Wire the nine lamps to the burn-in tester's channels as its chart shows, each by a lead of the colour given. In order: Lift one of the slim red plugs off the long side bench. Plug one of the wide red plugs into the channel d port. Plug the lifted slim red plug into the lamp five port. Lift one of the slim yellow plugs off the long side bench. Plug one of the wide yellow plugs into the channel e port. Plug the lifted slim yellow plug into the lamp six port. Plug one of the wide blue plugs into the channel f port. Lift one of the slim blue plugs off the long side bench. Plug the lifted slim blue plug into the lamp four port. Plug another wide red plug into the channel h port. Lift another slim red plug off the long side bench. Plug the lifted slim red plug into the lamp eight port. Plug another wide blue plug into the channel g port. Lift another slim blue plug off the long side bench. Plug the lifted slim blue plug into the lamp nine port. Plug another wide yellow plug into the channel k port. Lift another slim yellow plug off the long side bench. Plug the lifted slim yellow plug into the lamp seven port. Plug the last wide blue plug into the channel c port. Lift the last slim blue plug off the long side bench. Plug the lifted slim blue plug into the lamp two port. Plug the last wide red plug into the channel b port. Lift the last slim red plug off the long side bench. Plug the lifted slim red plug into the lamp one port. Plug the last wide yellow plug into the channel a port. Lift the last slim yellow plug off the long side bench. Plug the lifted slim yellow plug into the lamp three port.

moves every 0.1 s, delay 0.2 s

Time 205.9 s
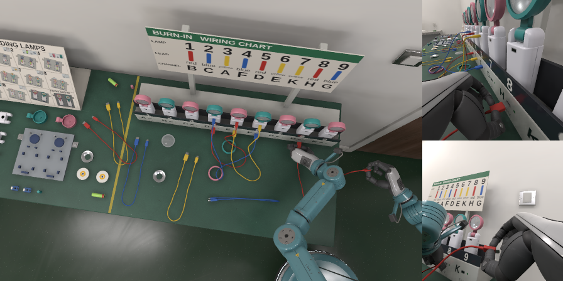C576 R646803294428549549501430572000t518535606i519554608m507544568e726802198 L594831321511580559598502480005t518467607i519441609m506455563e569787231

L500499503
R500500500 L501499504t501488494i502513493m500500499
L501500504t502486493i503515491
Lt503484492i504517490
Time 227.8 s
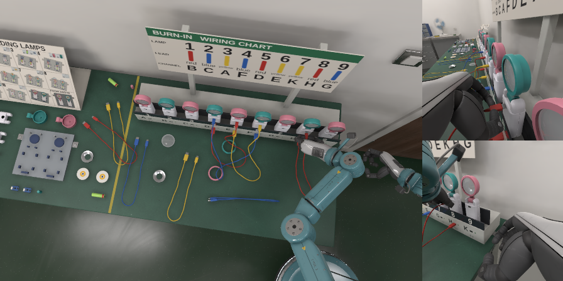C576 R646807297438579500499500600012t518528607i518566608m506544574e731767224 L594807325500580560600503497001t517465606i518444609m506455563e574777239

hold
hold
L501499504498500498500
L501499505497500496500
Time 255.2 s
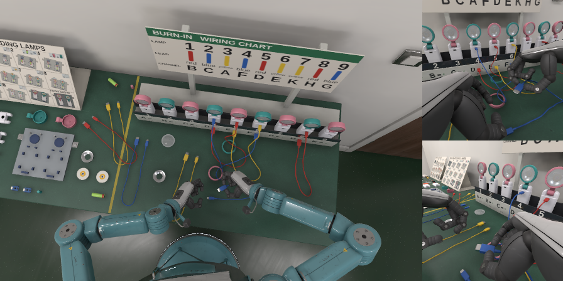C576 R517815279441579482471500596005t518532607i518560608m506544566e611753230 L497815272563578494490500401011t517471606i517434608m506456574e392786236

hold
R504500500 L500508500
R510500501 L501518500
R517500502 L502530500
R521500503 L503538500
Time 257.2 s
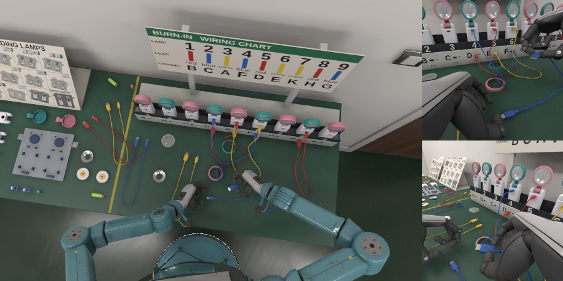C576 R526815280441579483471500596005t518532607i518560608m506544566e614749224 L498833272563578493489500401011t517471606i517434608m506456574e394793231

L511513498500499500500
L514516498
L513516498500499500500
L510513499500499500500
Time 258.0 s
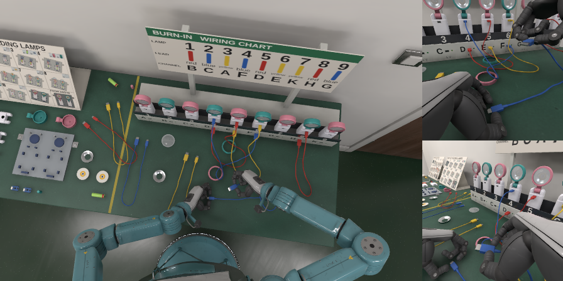C576 R526815280441579483471500596005t518532607i518560608m506544566e614749224 L505841271563578495491500400011t518471606i518435607m506456574e402798228

hold
Lt499497501i500504501
Lt499497500i500504501
Li500504501
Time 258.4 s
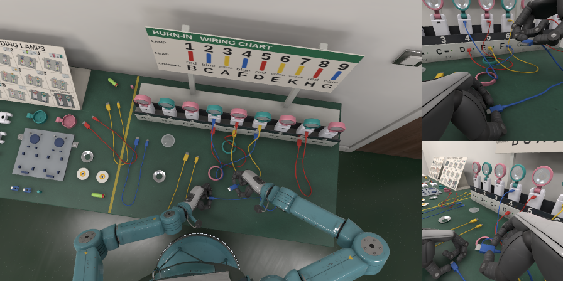C576 R526815280441579483471500596005t518532607i518560608m506544566e614749224 L505841271563577495491501400006t519468606i518438607m507456574e402798228

Lt499497500i500504500
Li500504500
Lt499501500i500501500
Lt499499499i500502499m500500498
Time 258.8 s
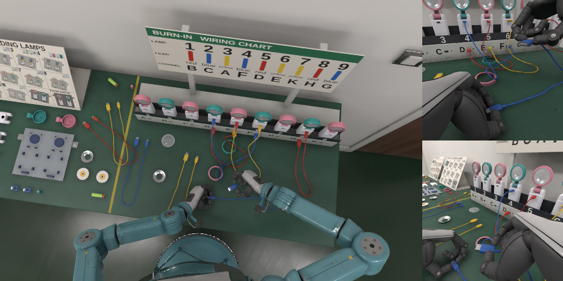C576 R526815280441579483471500596005t518532607i518560608m506544566e614749224 L505841271563577495491501400002t519466606i518442607m507456574e403799228

Lt499498499m500500497
L499503498i500503499m500500497
L499499498m500500497
L499490499t500498499m500500497
R500500500 L500481500e497492508
L500479500i500502500m500500497e497491509
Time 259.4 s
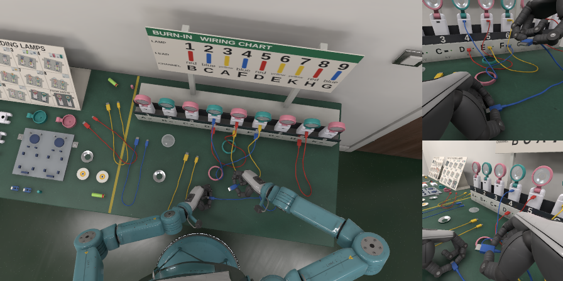C576 R526815280441579483471500596005t518532607i518560608m506544566e614749224 L505840271563578494491500400001t518466606i518442607m507456570e402798229

L500483500t500499500m500500497e498493506
L500490500m500500498e499496503
L500496500m499500500
Lt500498499m500500501
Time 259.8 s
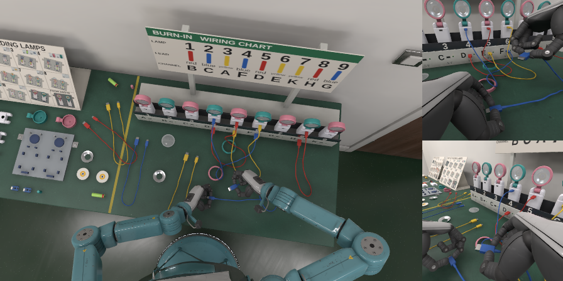C576 R526815280441579483471500596005t518532607i518560608m506544566e614749224 L505832271563578495491500400001t518466606i518442608m507456567e401795232

hold
R500499500 L500499500
R500492500 L500492500t500497499i501503498
R501484500 L501484501500499500500
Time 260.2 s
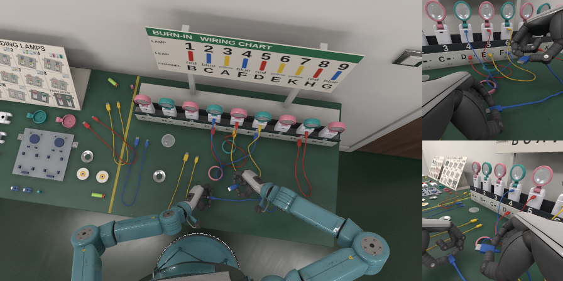C576 R526815280441579483471500596005t518532607i518560608m506544566e614749224 L505832271563578494491500400001t518466606i518442608m507456567e401795232

R506472502500503500500 L504473504500497499500m500500499
R513463504500507500500 L509466507501493498500i500503499e512496511
R526463507500514500500 L517468512501488496500
R537468510500520500500 L522477516501485495500
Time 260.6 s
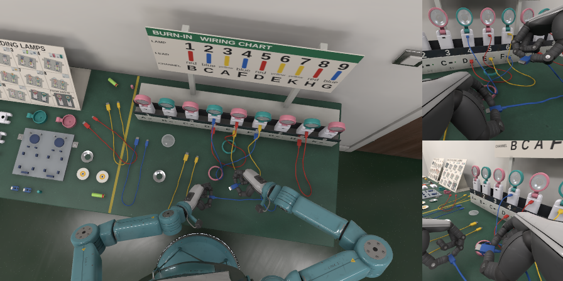C576 R528806280441579485475500597005t518532607i518560608m506544566e616745219 L506823272564577497495500400001t518466606i519443608m507456567e404793235

R545472513500524501500 L519485515501487495500
R547475514500525501500t501504498i501496498m500500499 L512492510501490497500
R544480514500526500500t501503498 L506497505501495498500
R540485514500526500500t501504498
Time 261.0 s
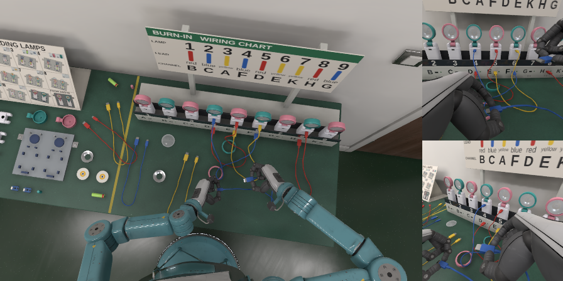C576 R545793286438578503505500600005t518532607i518560608m506544566e619740203 L514814279568573510513501401001t518466606i518443608m507456566e415796235

R533494513500526500500i501495498m500501499e500504491
R525503512500526500500t500505498m500501498
R520508512500527500500t500506498i501494497
R517510512500527500500t500506497
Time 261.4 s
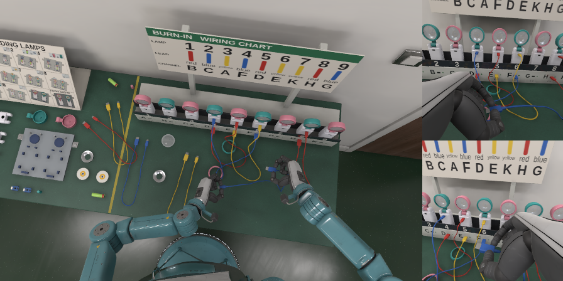C576 R561788292444578526542500591005t519532606i519559608m506545565e619740198 L515814279569572512516502401001t518466606i518443608m507456566e416797235

R516511512500527500500
R516512512500527500500
R516512512500526500500
R515512512500526500500
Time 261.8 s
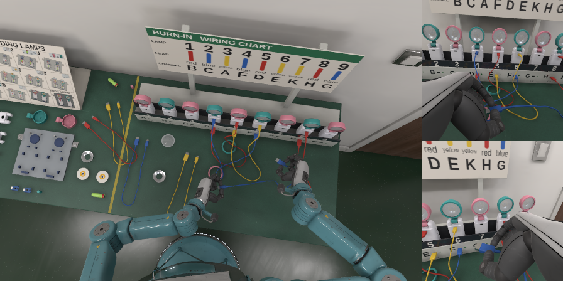C576 R569792298458578546574500567005t519532607i519559608m506545563e619742207 L515814279568572512516502401001t518466606i518443608m507456566e416797235

R512516512500527500500
R507522512499527499500
R499531511499527500500e478512554
R493538510500526500500e471517555
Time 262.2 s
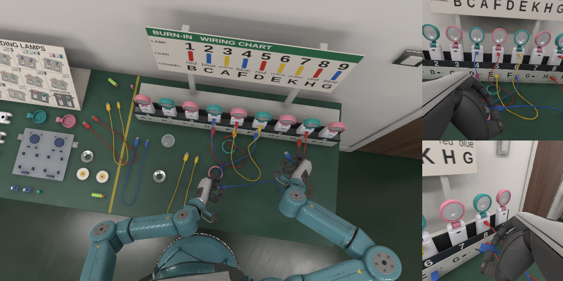C576 R576798303478578559594500534005t519532607i519559608m506545563e615745224 L515814279568572512516502401001t518466606i518443608m507456566e416797235

R490537509500522499500e471532542
R489534507499519500500e473546526
R490532506499518500500e473553514
R490533509500518500500e469553510
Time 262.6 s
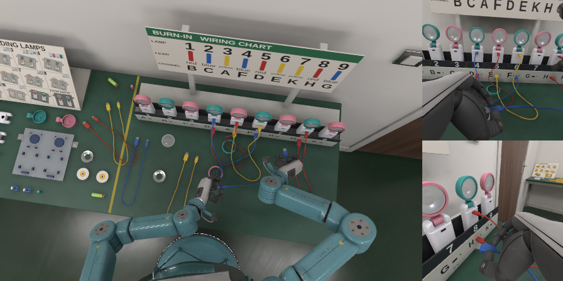C576 R574813308500578562600500500005t519532607i519559608m506545563e604758241 L515814279568572512516502401001t518466606i518443608m507456566e416797235

R491535512500518500500e464550509
R494530515500513500500e468537507
R498520517500507500500e477523505
R500511514e486513503
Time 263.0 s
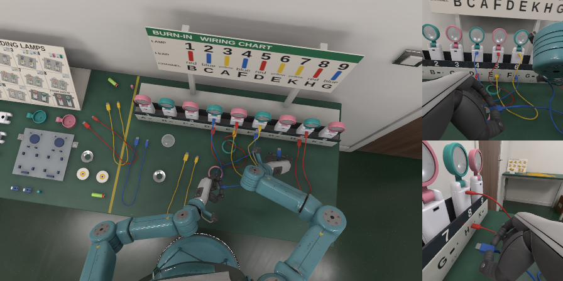C576 R571827312516579559596500474005t519532607i519559608m506545563e590778245 L515814279568572512516502401001t518466606i518443608m507456566e416796235

R501506509e492507501
R501501505501500500500t500505498e497503500
Rt499503499i500496498
Rt499502499i500497498m500500501
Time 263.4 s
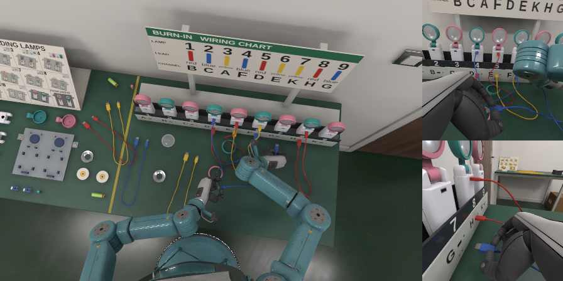C576 R571831317519579559595500470005t519532607i519559608m506545563e586781246 L515814279569572512516502401001t518466606i518443608m507456566e416796235

Rm500499502
hold
R500500501t500504498i501496498m500499502
R500500503500499499500t500507497i501493497
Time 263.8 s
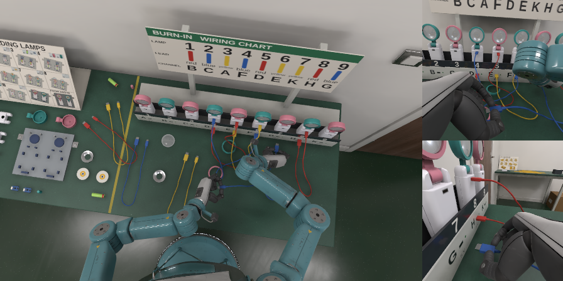C576 R571831318519578559595501469005t519532607i518560608m506545564e586782246 L515814279569572512516502401001t518466606i518443608m507456566e416797235

R501500506t501509496i502491496m500500499e497503500
R502500510500498499500i502491495m500501498e495505499
R503501513500497499500t501510495i502490495e495503501
R503500512t500510495
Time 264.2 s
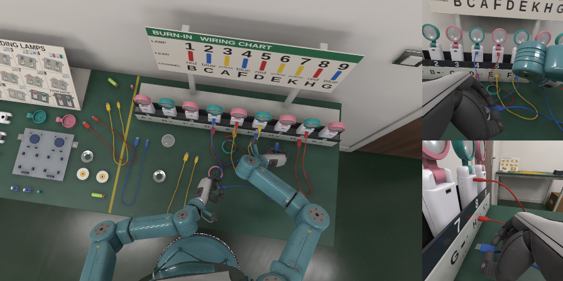C576 R572831319519578560596500471005t519532607i519559608m506544565e584783246 L515814279569572512516502401001t518466606i518443608m507456566e416796235

R502500508500499499500m500500499
R500500504
R500500501500499500500
hold
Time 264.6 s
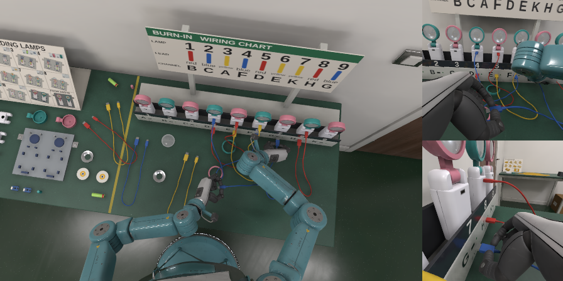C576 R573832324518578560596498473005t520532607i519559608m506545563e583783247 L515814279569572512516502401001t518466606i518443608m507456566e416796235

hold
R500500500500499501500
R501500500500498501500
R501500501500498501500
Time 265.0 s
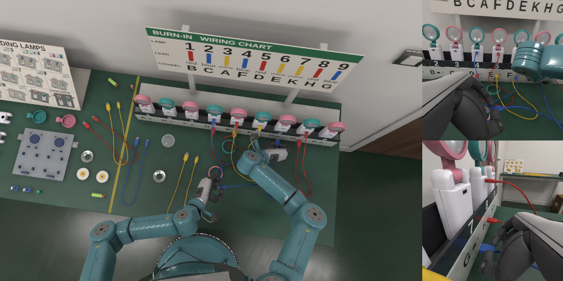C576 R573831324517578560597499474005t520532607i519559608m506545563e584782247 L515814279569572512516502401001t518466606i518443608m507456566e416796235

hold
R500500502
R501500502
R501500503
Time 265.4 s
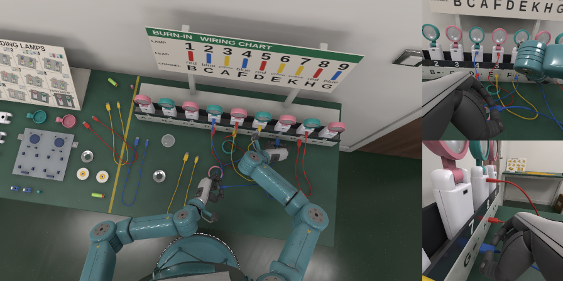C576 R573832324515578560597500476005t520532607i519559608m506545563e584782247 L515814279569572512516502401001t518466606i518443608m507456566e416796235

R501500503
R500500503
R500500504t501512494i502489494
Rt501514493i502487493
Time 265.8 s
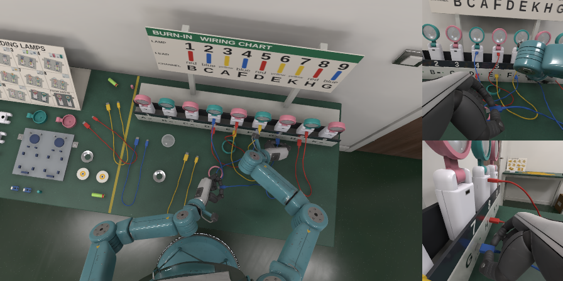C576 R573832325515578560597500476005t519532607i519559608m506545563e584782247 L515814279569572512516502401001t518466606i518443608m507456566e416796235

Rt502516492i503485491
Rt502518490i503483489
Rt503520489i504482488
Rt503521488i504481487
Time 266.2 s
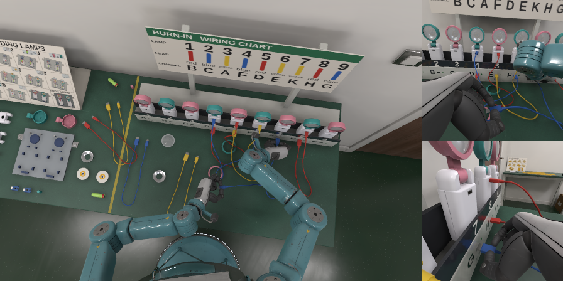C576 R573832326515578560597500476005t518533607i518559608m506545563e584782247 L515814279569572512516502401001t518466606i518443608m507456566e416796235

R501500503498500499500
R501499503496501498500
R500499504
R501500505
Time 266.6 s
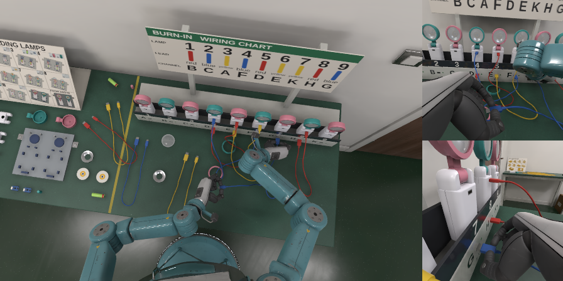C576 R573832326516579559597498476004t518533607i519559608m506545563e583782248 L515814279569572512516502401001t518466606i518443608m507456566e416796235

hold
hold
hold
R501499504499500502500
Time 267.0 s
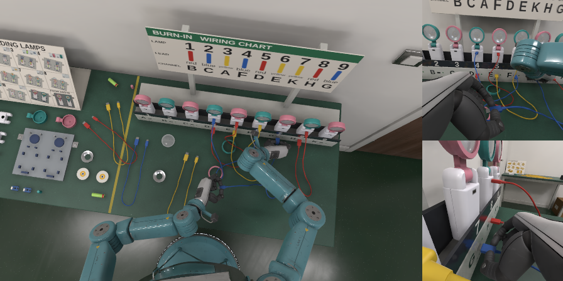C576 R573831326517580557597497476004t518533607i519559608m506545563e582782248 L515814279569572512516502401001t518466606i518443608m507456566e416796235

R501499505499501503500
R501499506499501502500
R501500506
R501500506
hold
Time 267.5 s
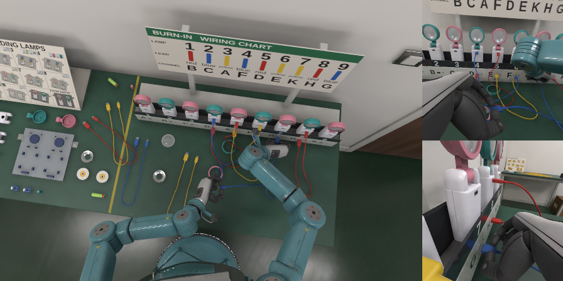C576 R573831327515582556597499475004t516533606i519559608m506545563e582782249 L515814279569572512516502401001t518466606i518443608m507456566e416796235

R501499505
hold
hold
R501499506499500501500
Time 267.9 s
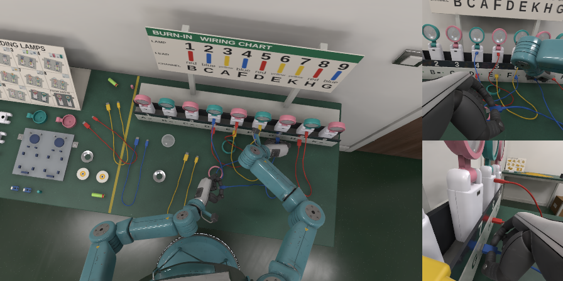C576 R573831327515582556597499475004t516533606i519559608m506545563e582782249 L515814279569572512516502401001t518466606i518443608m507456566e416796235

R502499507498500501500
R501499507498500501500t507520489
R501499507
hold
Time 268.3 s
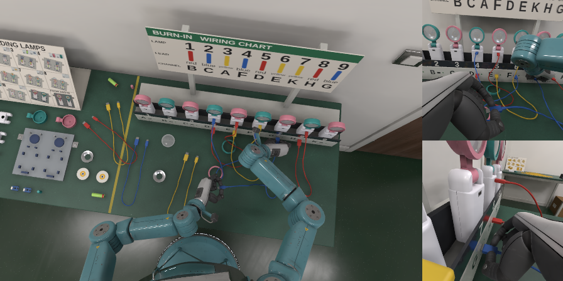C576 R573831327514583554597500475004t515533606i519559608m506545563e581781250 L515814279569572512516502401001t518466606i518443608m507456566e416796235

hold
hold
hold
R501500502
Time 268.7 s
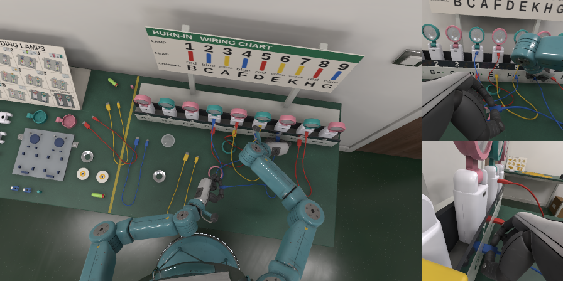C576 R573831328514584553597500475004t517533606i519559608m506545563e581781250 L515814279569572512516502401001t518466606i518443608m507456566e416796235

R500500500t504516492i502485491
Rt502506498i501494498
Rt499499500i499500500
Rt499498500i499502500
Rt499497500i499503500
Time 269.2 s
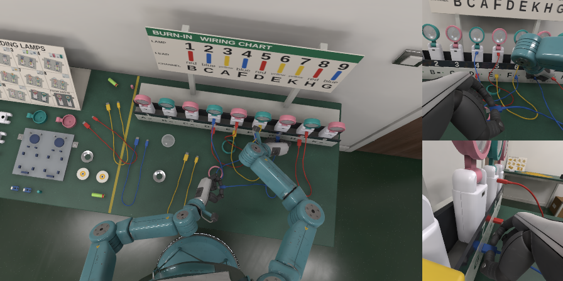C576 R573831328514583553597500475004t518533607i520559608m506545563e581781250 L515814279569572512516502401001t518466606i518443608m507456566e416796235

Rt500497500i500503500
Rt500495500i499506500m500500502
Rt500495501i499507500m500499506
Rt500496500m500500506
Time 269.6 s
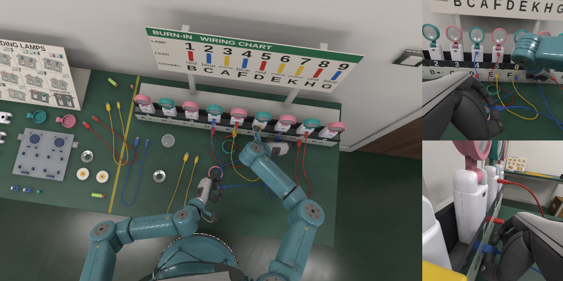C576 R573831328514583553597500475009t517530607i519562608m506545563e581781250 L515814279569572512516502401001t518466606i518443608m507456566e416796235

Ri499503499m500500506
Rm500500505
Rm500499504
hold
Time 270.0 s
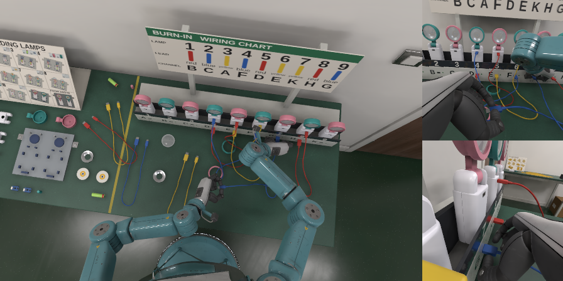C576 R573831328514583553597500475017t517525607i518569608m506544570e581781250 L515814279569572512516502401001t518466606i518443608m507456566e416796235

Rm500500502
Rm500500501
hold
R500498499 L504500500
R499495497 L510500501500499500500
R498488491 L517500502
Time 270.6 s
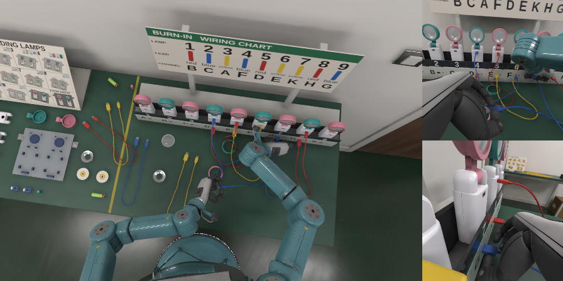C576 R573831328514583553597500475017t517525607i517569607m506543574e581781250 L515814279569572512516502401001t518466606i518443608m507456566e416796235

R496482486500498500500t501503500i500498500 L521500502500499499500e520498504
R494479482501493500500t501505500i500495500 L518500502
R491479480501487501500 L513500501
R488483480502481502500t500501499i500499499e529487482
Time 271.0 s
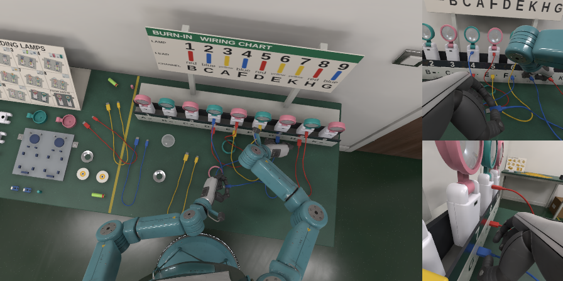C576 R571825324513583554597500477015t517526607i517568607m506543574e587779247 L523814280569571513517501401001t518466606i518443608m507456566e424796236

R487488480502476502500t500502499i501498499m500500498e531484479 L502499500
R486491480502474502500t500501500i500499500m500501500e531482476
R485491480502473502500t500499500i500498500m500501500
R485491480502473502500t500500501i500499501m500500501
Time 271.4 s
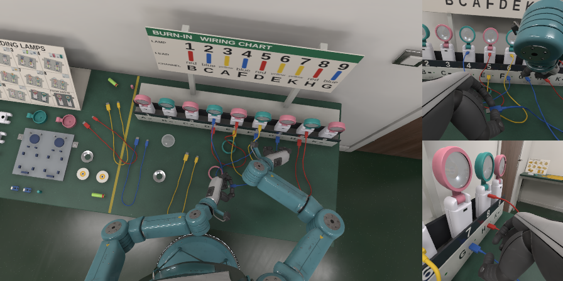C576 R566818315494582558600502507010t518530606i518565607m506543573e599773238 L525814280569571513517501402001t518466606i518443608m507456566e426796236

R485491480502473503500t500501500i500499500 L500501500
R485491481502473503500t500501500
R485491482502472503500
R485490482502472502500
